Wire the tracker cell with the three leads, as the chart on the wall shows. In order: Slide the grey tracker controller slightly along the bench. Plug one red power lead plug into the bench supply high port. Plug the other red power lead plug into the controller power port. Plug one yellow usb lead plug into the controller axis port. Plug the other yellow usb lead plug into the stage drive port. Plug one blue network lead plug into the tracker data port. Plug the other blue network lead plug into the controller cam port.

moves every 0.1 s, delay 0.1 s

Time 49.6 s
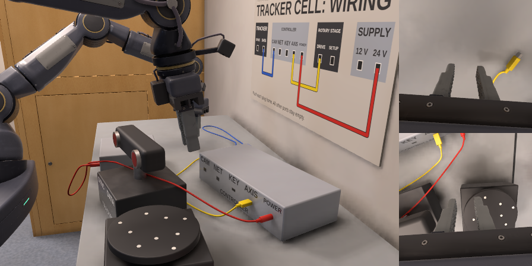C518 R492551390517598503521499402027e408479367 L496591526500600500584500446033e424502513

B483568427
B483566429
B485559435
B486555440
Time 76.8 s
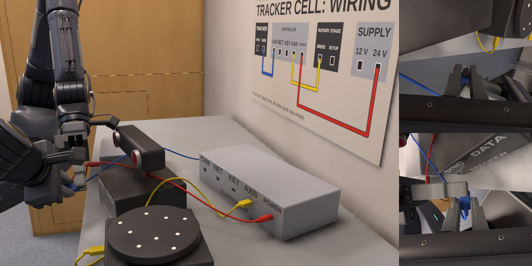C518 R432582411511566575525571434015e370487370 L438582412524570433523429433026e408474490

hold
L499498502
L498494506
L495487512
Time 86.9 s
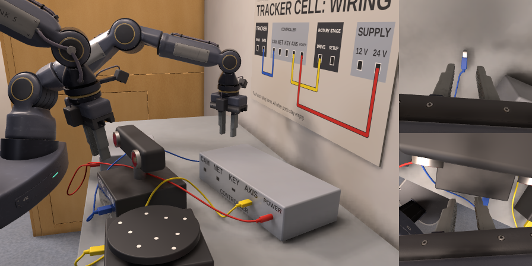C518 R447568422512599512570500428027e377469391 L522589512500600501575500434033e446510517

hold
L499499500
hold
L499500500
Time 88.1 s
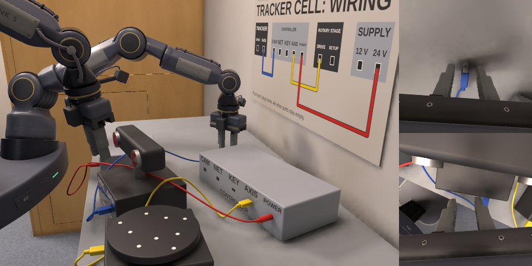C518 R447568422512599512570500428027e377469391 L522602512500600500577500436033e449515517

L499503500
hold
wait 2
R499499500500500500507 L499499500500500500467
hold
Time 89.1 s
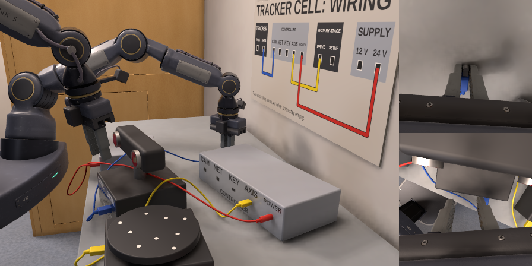C518 R447568422512599512570500428034e377469391 L522603512500600500577500436011e449516517

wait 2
R499495500 L499496499
R500487501 L499491499
R504474506502502502500 L497482497498502497500
R510461513504504504500 L493473493495506494500
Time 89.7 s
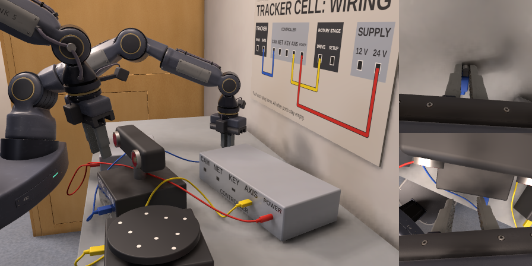C518 R447564423512599512569500428034e376469390 L522601512500600500577500436011e448513517

R520461525507506507500 L488471485489513489500
R531471537510509511500 L481476476483519485500
R540485547513512514500 L476481470477523482500
R544496551515513514500 L473483468474525483500
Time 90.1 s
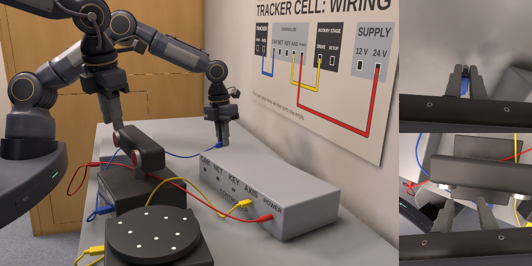C518 R457550434502597523560517422034e389471397 L516591505515597480560475424011e436498530

R543507550516513513500 L472483469474525485500
R543516549516513512500 L472482470474524488500
R542523547516512511500 L477484475478519491500
R541527545516511509500 L484489483484513495500
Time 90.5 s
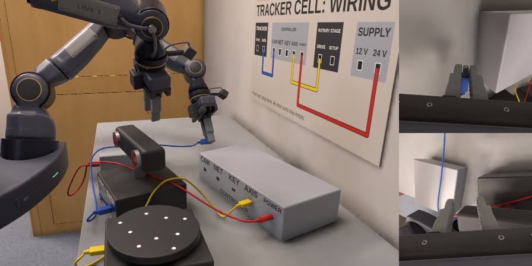C518 R475554454491590543540543419034e411482406 L506584492520579442525439425011e428499548

R541530544517512508500 L490494490490508497500
R541530544517512507500 L495497495
R534529540515510506500
R522528536511507504500
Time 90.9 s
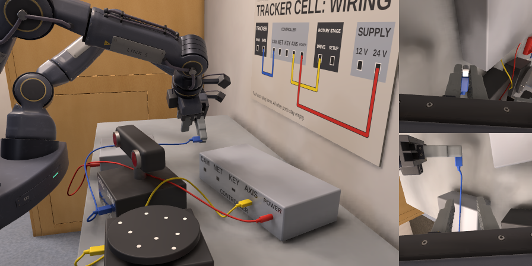C518 R493565473489576564522565427034e429500412 L502582489516571431516429431011e428502552

R511523527506504501500 L499499500
R503515517503502500500
R500509508
hold
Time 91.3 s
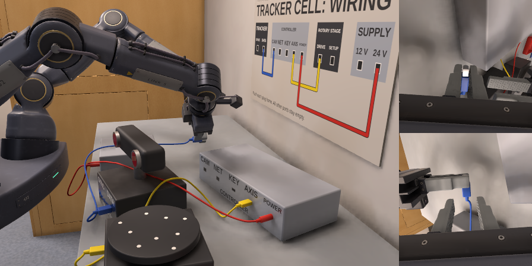C518 R497574483490570570517571431034e434507415 L502582489516571431516429431011e428502552

hold
hold
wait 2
R498499499
R498499498
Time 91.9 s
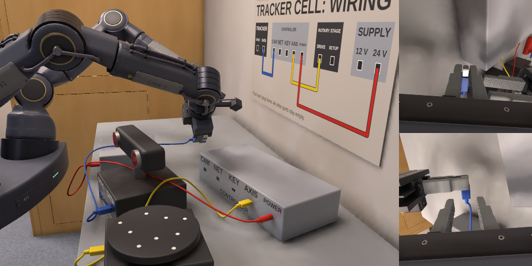C518 R497574483490570570517571431034e434506415 L502582489516571431516429431011e428502552

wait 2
L499499499
hold
R498500500
R498502502
R498505505
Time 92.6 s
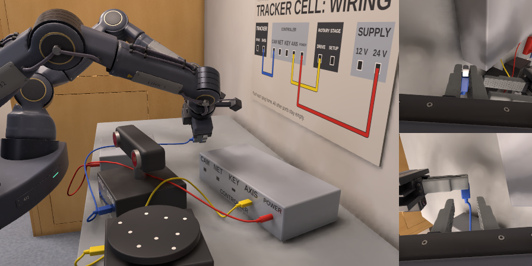C518 R497575483490570570517571431034e434506415 L502582489516571431516429431011e428502552

R497509508500500499500
R497511511
R496512512
R497510510
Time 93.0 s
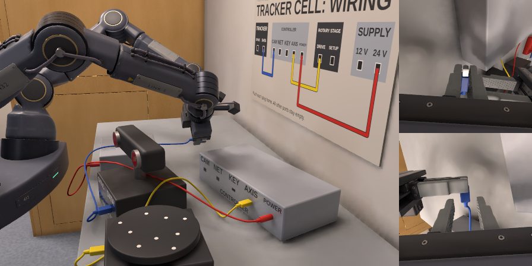C518 R496579487491571570517571431034e435508417 L502582489516571431516429431011e428502552

R498507507
hold
R498501501
hold
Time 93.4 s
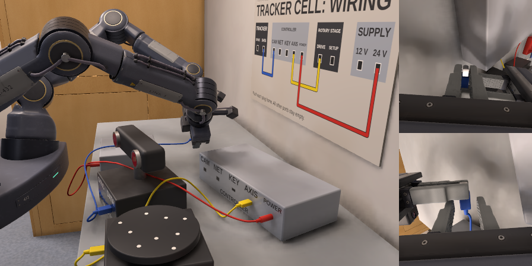C518 R496582490491571570517571431034e435510419 L502582489516571431516429431011e428502552

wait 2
R499499499500501500466
hold
R499499499500500500500
hold
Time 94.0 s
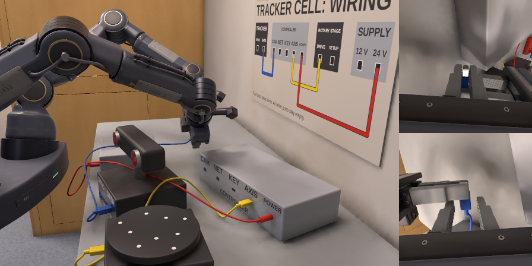C518 R496582490491571570517571431034e435509419 L502582489516571431516429431011e428502552

hold
hold
hold
hold
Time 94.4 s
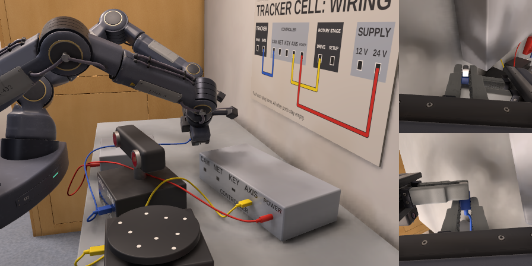C518 R496582490491571570517571431015e435510419 L502582489516571431516429431011e428502552

hold
hold
L499499499500500500519
hold
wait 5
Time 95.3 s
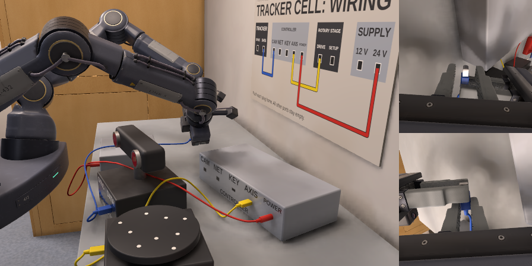C518 R496582490491571570517571431015e435510419 L502582489516571431516429431030e428502552

hold
L498497501
L497493505
L495485513503500501500
L494478521507500502500
R498498494497499499500 L493478523516500504500
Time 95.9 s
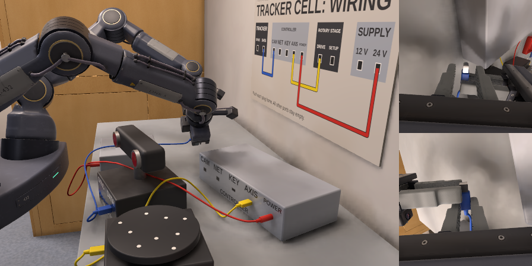C518 R496582490491571570517571431015e435510419 L501578493516573433517431429030e424498551

R497496485491497497500e494491509 L493484520530501507500
R495492471482494494500 L494490514538501510500
R493489455471490491500 L497492512540500510500
R493490443463488487500 L497493510535499508500
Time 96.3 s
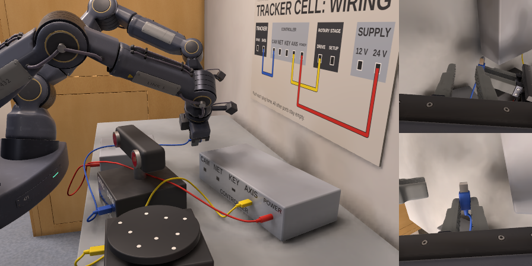C518 R495580482492582556525557421015e430502423 L499572501506594468521467408030e425488535

R493494436458486484500 L498495507526499505500e512500470
R495510444464488485500 L498497504516500503500
R497534464477492490500
R499545481488496494500
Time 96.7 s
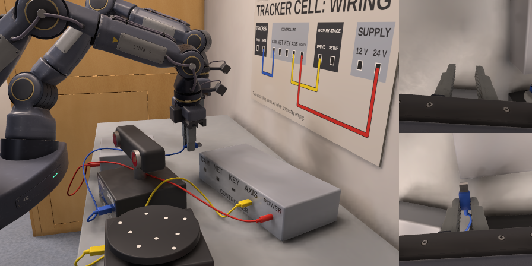C518 R493581459504600509545506411015e421494431 L499570504500600499523499403030e427488527

R499535492 L499500499501500500500
R499517497
R498506499
L499499499
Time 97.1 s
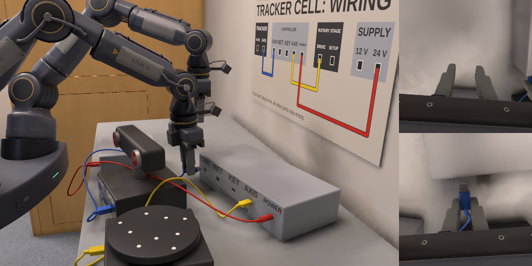C518 R493594456507600502547499412015e423497433 L499571504500600501523501403030e427488526

hold
hold
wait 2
R501499499
R503499500499499500500
